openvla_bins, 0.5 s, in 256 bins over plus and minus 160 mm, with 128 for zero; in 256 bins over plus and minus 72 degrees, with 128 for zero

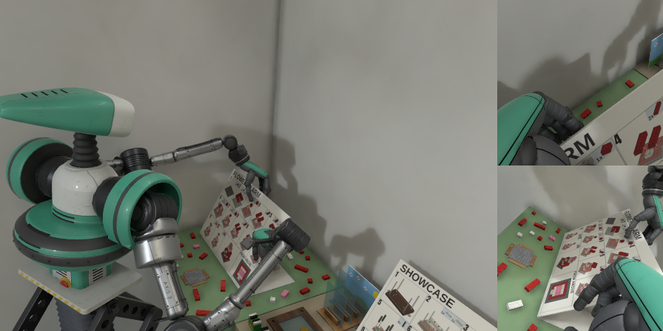R 27 264 1089, -15 83 54, -32 -56 77, 10, tips 15 29 124, 15 64 126, 6 44 74, -10 40 66, -22 39 59. L 31 116 1404, -5 100 3, -97 -4 -25, 22, tips 15 -25 124, 21 -62 125, 4 -63 125, -12 -63 122, -28 -65 109. Base. Camera 878, 3 -92 -38

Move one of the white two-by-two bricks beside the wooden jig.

128 128 128 128 128 128 27 128 128 128 128 128 128 128 128 128 128 128 128 128 128 128 128 128 128 128 128 128 38 128 128 128 128 135 128 128 135 128 128 134 128 129 135 128 128 128 128
